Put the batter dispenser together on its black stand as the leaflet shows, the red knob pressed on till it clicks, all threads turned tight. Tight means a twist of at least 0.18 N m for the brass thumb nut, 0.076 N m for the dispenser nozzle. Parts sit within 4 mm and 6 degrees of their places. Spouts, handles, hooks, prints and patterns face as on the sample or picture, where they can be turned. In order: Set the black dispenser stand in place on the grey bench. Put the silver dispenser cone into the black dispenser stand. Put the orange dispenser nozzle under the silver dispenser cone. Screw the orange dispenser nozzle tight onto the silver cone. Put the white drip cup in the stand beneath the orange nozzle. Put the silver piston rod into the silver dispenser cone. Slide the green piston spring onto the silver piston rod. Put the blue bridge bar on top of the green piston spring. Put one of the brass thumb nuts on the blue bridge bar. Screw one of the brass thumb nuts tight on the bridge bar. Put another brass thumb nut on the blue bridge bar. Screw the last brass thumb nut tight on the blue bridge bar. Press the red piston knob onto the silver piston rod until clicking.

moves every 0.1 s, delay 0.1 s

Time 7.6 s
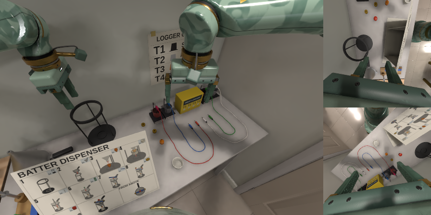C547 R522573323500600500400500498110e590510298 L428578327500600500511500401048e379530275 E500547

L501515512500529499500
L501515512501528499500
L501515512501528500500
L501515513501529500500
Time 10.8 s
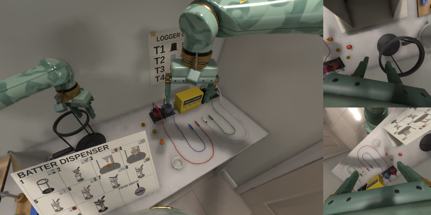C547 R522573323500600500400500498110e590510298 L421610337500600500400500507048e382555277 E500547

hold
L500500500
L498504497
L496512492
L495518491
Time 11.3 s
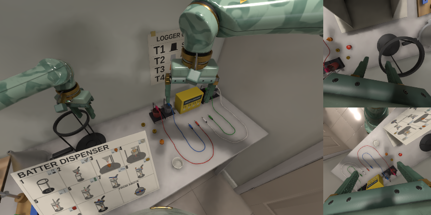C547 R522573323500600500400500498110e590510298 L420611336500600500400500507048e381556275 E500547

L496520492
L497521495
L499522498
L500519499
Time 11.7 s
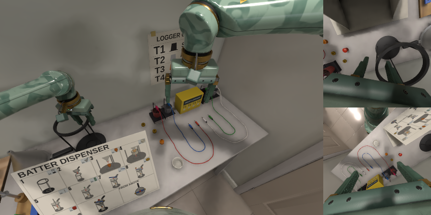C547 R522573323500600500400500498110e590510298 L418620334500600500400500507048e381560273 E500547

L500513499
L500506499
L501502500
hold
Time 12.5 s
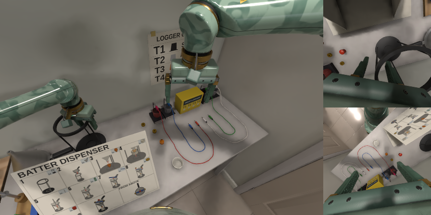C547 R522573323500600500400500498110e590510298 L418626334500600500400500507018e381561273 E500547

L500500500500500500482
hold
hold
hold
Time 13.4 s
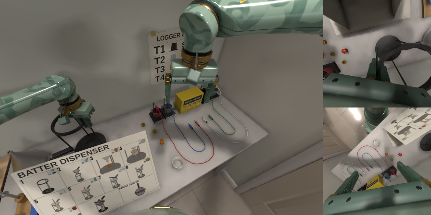C547 R522573323500600500400500498110e591510298 L419619334502600499400502504008e381558272 E500547

L498485502501486502500
L498490503501485502500
L498493503500485502500
L498494503500484502500
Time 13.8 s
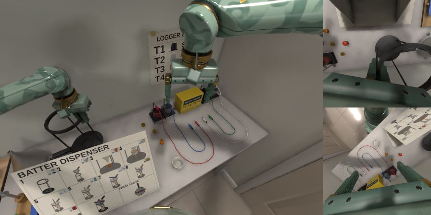C547 R522573323500600500400500498110e590510298 L418615335502600500402502483008e380556273 E500547

L498495503500483502500
L497496502500483502500
L497496502499483503500
L498496503499483503500
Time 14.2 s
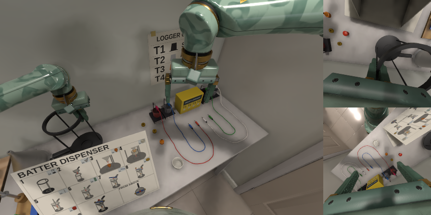C547 R522573323500600500400500498110e590510298 L417614336501600500409501458008e380555274 E500547

L499496503500483502500
L498497502500483502500
L497497502499483502500
L497498502498483502500
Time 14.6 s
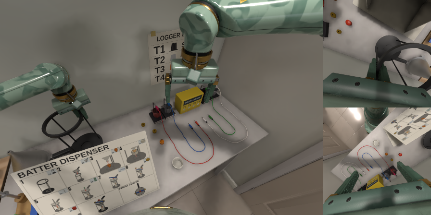C547 R522573323500600500400500498110e590510298 L416614338500600501424501435008e381554275 E500547

L498497502499482502500
L498497502499482502500
L498497502499483501500
L498498502498482501500
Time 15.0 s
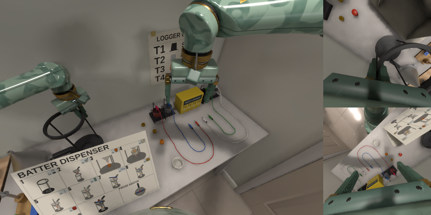C547 R522573323500600500400500498110e590510298 L415614339500600501444500417008e381554275 E500547

L498498502498482501500
L498497502498483502500
L498497502499483501500
L498497502498482501500
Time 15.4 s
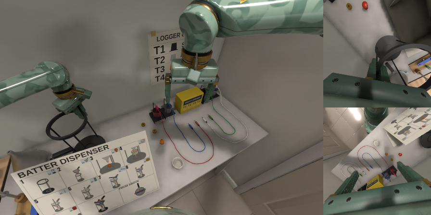C547 R522573323500600500400500498110e590510298 L414614341499600500469500405008e382553276 E500547

L497498502498482501500
L498497502498483501500e501494502
L498497502498483500500
L498497502498482500500
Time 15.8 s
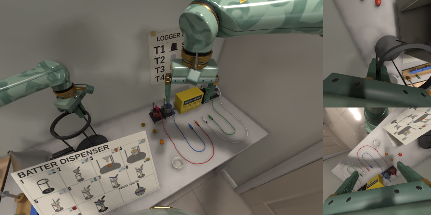C547 R522573323500600500400500498110e590510298 L412614342499600501497501400008e382552277 E500547

L499497502498482500500
L498497501498482500500
L498497501498483500500
L498498502498482500500
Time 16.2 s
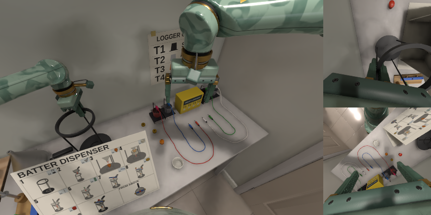C547 R522573323500600500400500498110e590510298 L411614344500600500524500403008e383551278 E500547

L499497502498482500500
L499497502498482500500
L499497502498482499500
L498497501498483499500
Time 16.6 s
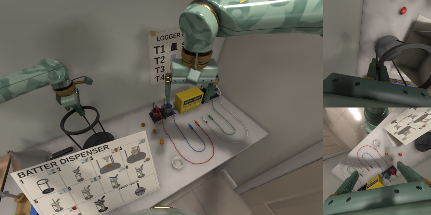C547 R522573323500600500400500498110e590510298 L410614345499600500551501414008e384551279 E500547

L498497501498483499500
L498497502498482499500
L499497502498483499500
L499497502498483499500
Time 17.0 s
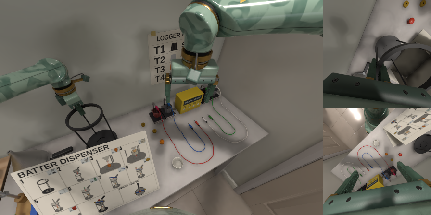C547 R522573323500600500400500498110e590510298 L409614347500600500572500431008e384550280 E500547

L498498502499483499500
L498498502499482499500
L499498501498482499500
L500498501498484498500
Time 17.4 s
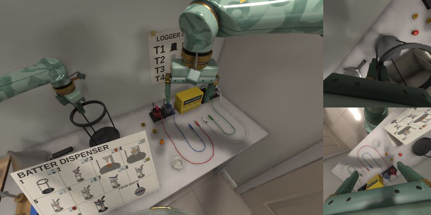C547 R522573323500600500400500498110e590510298 L408615348499600500588501453008e385550281 E500547

L499499502499484498500
L499500502500484498500
L499501501499484499500
L499503501499485498500
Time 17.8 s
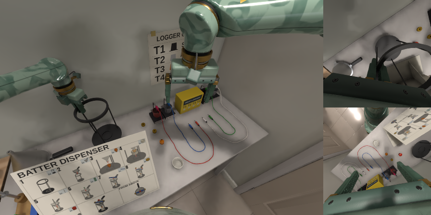C547 R522573323500600500400500498110e590510298 L407616349500600500597501477008e386550282 E500547

L499509501499489498500
L500515500499494498500
L501511498
hold
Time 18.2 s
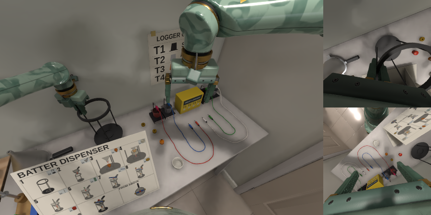C547 R522573323500600500400500498110e590510298 L407622350499600499600501491008e387552283 E500547

L501496499500500498500
hold
L501496499501499498500
hold
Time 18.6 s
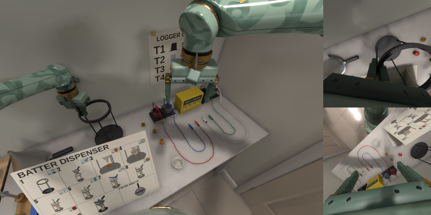C547 R522573323500600500400500498110e590510298 L407622350499600499600501491008e387552283 E500547

L501498498
L501500498
L501502499
L501502499
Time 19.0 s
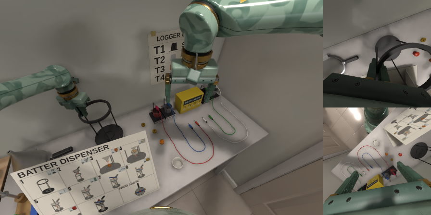C547 R522573323500600500400500498110e590510298 L406623350499600500600501492008e387553283 E500547

L501502498
L501502498500500497500
L501500499
L502500499
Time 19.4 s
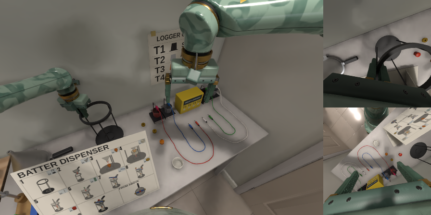C547 R522573323500600500400500498110e590510298 L406625350500600500600500492008e387554283 E500547

hold
hold
hold
L500497500500500498500
hold
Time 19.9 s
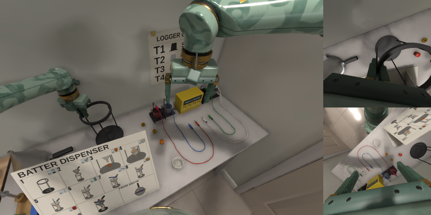C547 R522573323500600500400500498110e590510298 L406625350500600500600500492008e387554283 E500547

hold
hold
hold
L500497499500500498500
hold
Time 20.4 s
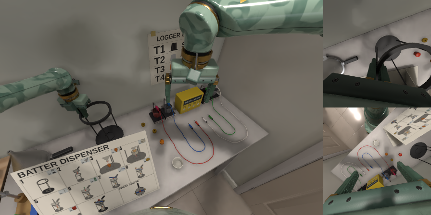C547 R522573323500600500400500498110e590510298 L406625350500600500600500492008e387554282 E500547

hold
hold
L501499499500500500529
hold
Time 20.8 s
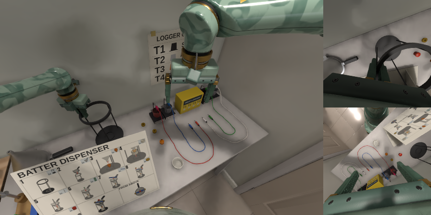C547 R522573323500600500400500498110e590510298 L406625350499600500600501492010e387554283 E500547

hold
hold
L500499499
L501487499500499500500
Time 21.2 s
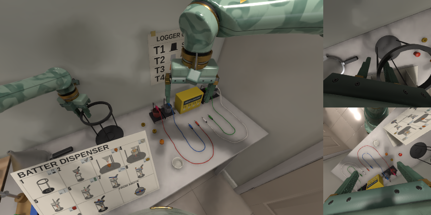C547 R522573323500600500400500498110e590510298 L406625350500600500600500492037e387554282 E500547

L502472500500498500500
L501462500500493500500
L500459499500487500500
L496465497499480500500
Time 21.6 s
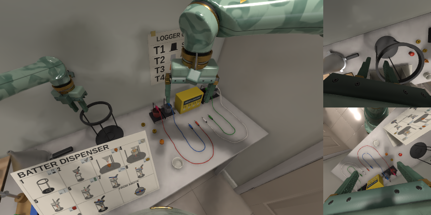C547 R522573323500600500400500498110e590510298 L407610350500600501600500503037e385547282 E500547

L491474494499474500508
L484489490500471500500
L478504486500470500510
L473516482499470500500
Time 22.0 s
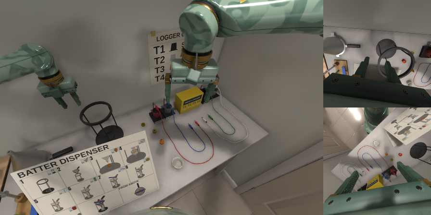C547 R522573323500600500400500498110e590510298 L400605346500600501590500543054e380543277 E500547

L470523480499470500500
L469526479499470500500
L469527478500470500500
L469526479500471500500
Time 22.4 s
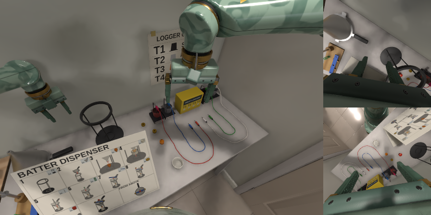C547 R522573323500600500400500498110e590510298 L387616337500600500562500579054e375546268 E500547

L469526479500471500500
L469527479500470500500
L469527479500470501500
L470528479499470501500
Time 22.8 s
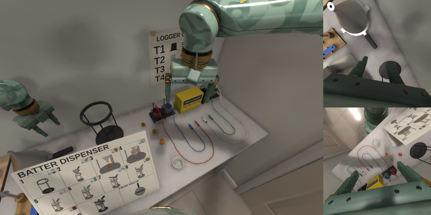C547 R522573323500600500400500498110e590510298 L374628328500600500521500598054e371548260 E500547

L472528481500471500500
L475530483500471500500
L479533485500471500500e501507501
L488537491500472500500
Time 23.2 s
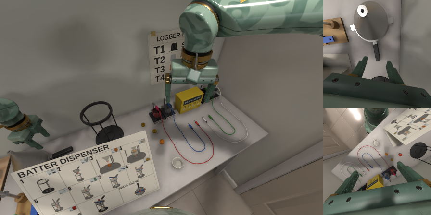C547 R522573323500600500400500498110e590510298 L363642320501600500477500597054e371552258 E500547

L495540496500474500500
L499540498500481500500
L500536499500489501500
L501522499
